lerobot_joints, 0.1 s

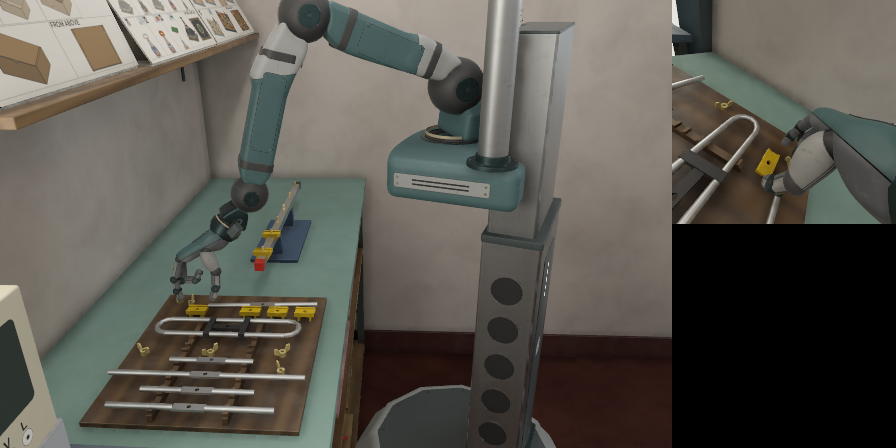R joints -41 58 107 -24 24, 470 393 55, -10 24 -97, 93 37 0, 34, tips 15 13 124, 15 81 125, 6 43 74. Torso joints 692. Base. Camera -258 1147 623, 43 -82 -39, -89 -46 -3
{"j1.pos": -40.9, "j2.pos": 57.9, "j3.pos": 106.7, "j4.pos": -24.0, "j5.pos": 24.4, "grip.pos": 35, "thumb_x.pos": 15.0, "thumb_y.pos": 13.3, "thumb_z.pos": 124.0, "index_x.pos": 15.0, "index_y.pos": 80.8, "index_z.pos": 125.5, "middle_x.pos": 6.2, "middle_y.pos": 43.5, "middle_z.pos": 74.0, "t1.pos": 691.5, "forward.pos": 0.0, "left.pos": 0.0, "turn_left.pos": 0.0}

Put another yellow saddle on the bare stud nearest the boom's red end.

{"j1.pos": -41.6, "j2.pos": 60.9, "j3.pos": 104.7, "j4.pos": -25.3, "j5.pos": 24.9, "grip.pos": 35, "thumb_x.pos": 15.0, "thumb_y.pos": 13.0, "thumb_z.pos": 124.1, "index_x.pos": 15.1, "index_y.pos": 81.3, "index_z.pos": 125.5, "middle_x.pos": 6.2, "middle_y.pos": 43.5, "middle_z.pos": 74.1, "t1.pos": 691.6, "forward.pos": 0.1, "left.pos": 0.0, "turn_left.pos": 0.0}
